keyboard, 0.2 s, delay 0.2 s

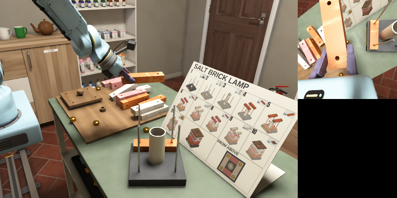R -56 302 729, 70 70 13, 20 -1 -98, 40. Base. Camera 544, 1 46 89, 100 -2 0

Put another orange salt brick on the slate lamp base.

> d16 r4 s42 e2 x10
